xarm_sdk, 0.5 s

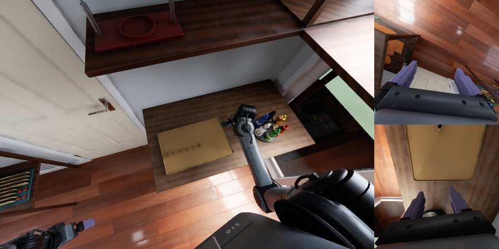R 333 -420 194, 0 0 -100, 100 -7 0, 60. L 301 438 252, 0 0 -100, 0 100 0, 94. Base. Head -31 66. Camera 211 -31 942, 35 -22 -91, -52 -85 0
right.set_servo_cartesian([332.9, -420.1, 194.3, 180.0, 0.2, 85.9])
right.set_gripper_position(540)
left.set_servo_cartesian([301.3, 437.8, 252.0, 180.0, 0.0, 180.0])
left.set_gripper_position(850)
base.move(0.0, 0.0, 0.0)
head.move(-31.4, 65.6)

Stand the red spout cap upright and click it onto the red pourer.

right.set_servo_cartesian([338.5, -410.6, 192.8, 180.0, 0.1, 87.9])
left.set_servo_cartesian([301.2, 437.6, 251.9, 180.0, 0.0, 180.0])
head.move(-31.3, 65.6)
